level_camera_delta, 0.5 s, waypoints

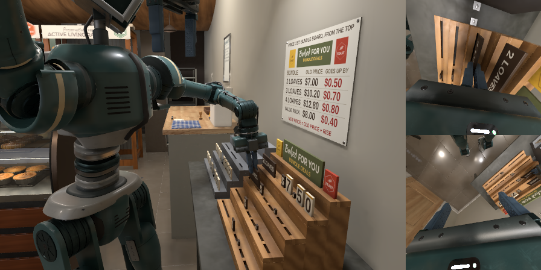R -52 -55 532, 0 100 0, 42 0 91, 110. L 174 314 866, 15 99 -3, 99 -14 9, 5. Base. Camera 1288, 0 22 98, 100 0 0

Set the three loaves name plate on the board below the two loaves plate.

R500500500 L497505504500501505495
